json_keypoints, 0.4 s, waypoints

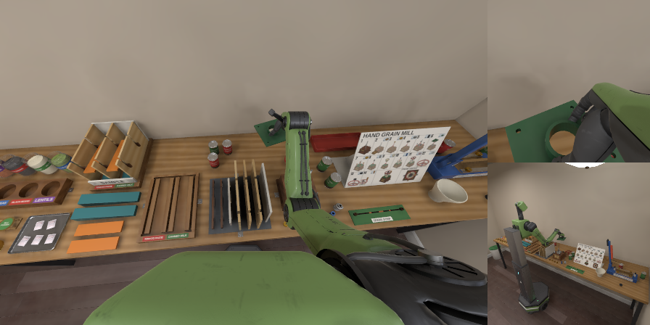R 646 -140 252, 19 36 -91, 87 -49 -1, 34, tips 15 14 124, 15 80 125, 6 45 63, -11 43 56. Base. Head 0 58. Camera 120 0 803, 53 0 -85, 0 -100 0
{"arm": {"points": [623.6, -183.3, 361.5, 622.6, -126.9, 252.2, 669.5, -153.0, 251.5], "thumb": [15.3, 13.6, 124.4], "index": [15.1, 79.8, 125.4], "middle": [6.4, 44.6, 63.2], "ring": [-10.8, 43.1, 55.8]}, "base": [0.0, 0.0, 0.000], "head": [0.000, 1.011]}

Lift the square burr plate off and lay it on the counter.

{"arm": {"points": [633.3, -169.4, 230.0, 638.7, -116.9, 120.5, 672.8, -134.3, 120.5], "thumb": [17.7, 36.6, 120.3], "index": [16.7, 56.5, 120.5], "middle": [6.4, 44.6, 63.1]}}
